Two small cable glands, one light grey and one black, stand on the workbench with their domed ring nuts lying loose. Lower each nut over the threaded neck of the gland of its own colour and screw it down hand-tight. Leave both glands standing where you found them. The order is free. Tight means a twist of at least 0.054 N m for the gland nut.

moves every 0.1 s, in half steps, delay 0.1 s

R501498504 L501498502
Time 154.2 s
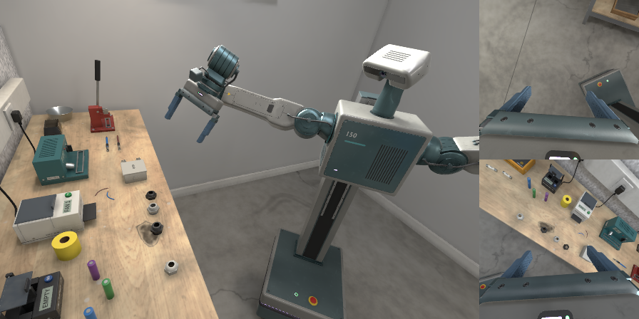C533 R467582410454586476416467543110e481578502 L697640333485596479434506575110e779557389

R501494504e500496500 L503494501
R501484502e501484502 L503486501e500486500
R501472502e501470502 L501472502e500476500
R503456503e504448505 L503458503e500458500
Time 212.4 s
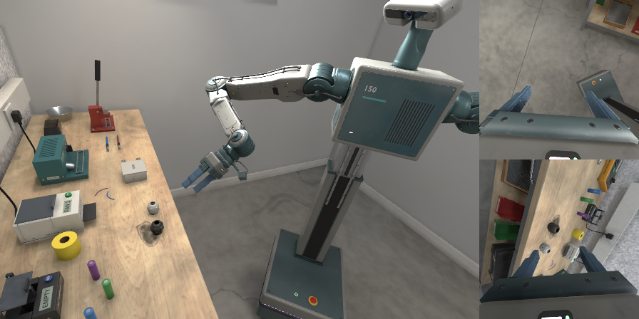C533 R474628399431563463470430435080e486579505 L697600333485597479434506575110e779517388

R501498502
hold
hold
hold
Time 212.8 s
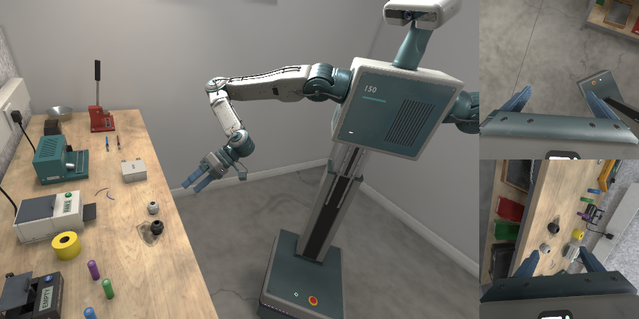C533 R474628399431562463471429435080e487580505 L697600333485597479434506575110e779517388

hold
hold
hold
hold
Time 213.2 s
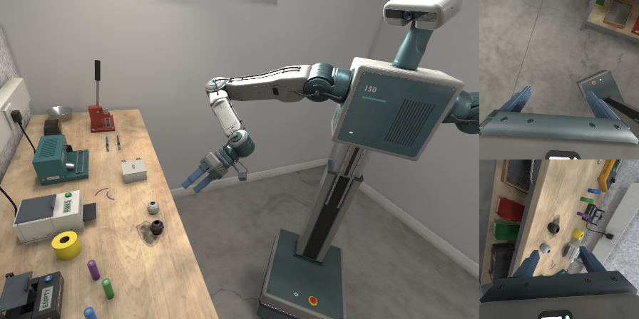C533 R474628399431563463471430435080e487580505 L697600333485597479434506575110e779517388

hold
hold
hold
hold
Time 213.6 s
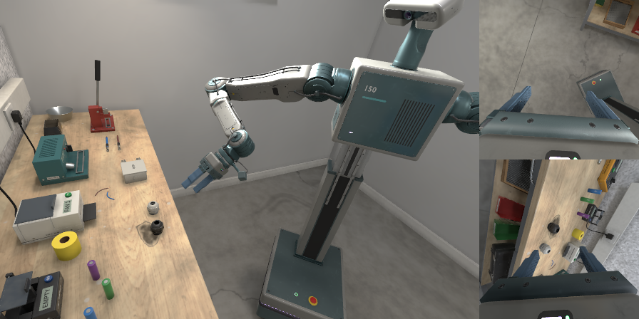C533 R474628399431562463470430436080e487580505 L697600333485597479434506575110e779517388

done
